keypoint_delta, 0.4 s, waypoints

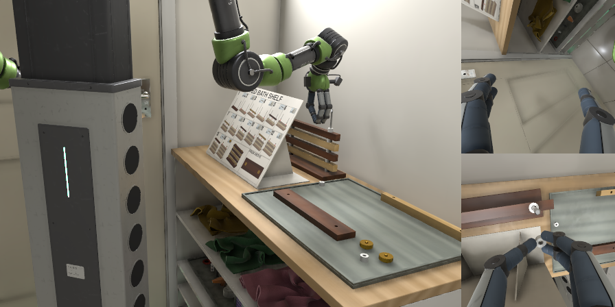R 280 275 1366, 6 99 -10, 39 -12 -91, 6, tips 0 -11 145, 12 13 147, -12 12 146. L -411 409 1339, 34 64 69, -28 77 -58, 126, tips 0 75 145, 12 -74 147, -12 -74 147. Base. Camera 475, 0 28 96, 100 -2 0

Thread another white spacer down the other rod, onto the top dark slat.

R472455621498499509479503517t500507497i500493498m500494498 L500500500t500500500i500500500m500500500 B500500500
